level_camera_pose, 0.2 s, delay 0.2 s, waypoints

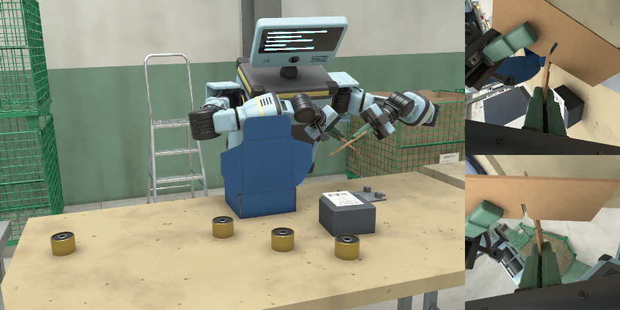R 353 313 1521, 67 54 50, -66 74 9, 2. L 396 308 1455, -80 45 -40, 56 80 -23, 3. Base. Camera 501, -1 24 97, 100 3 0
R588578630567554550434574509002 L599577614420545460556580477003 B500500500

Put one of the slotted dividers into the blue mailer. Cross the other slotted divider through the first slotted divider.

R590578629570551550433571522000 L597577615418542461556575464000
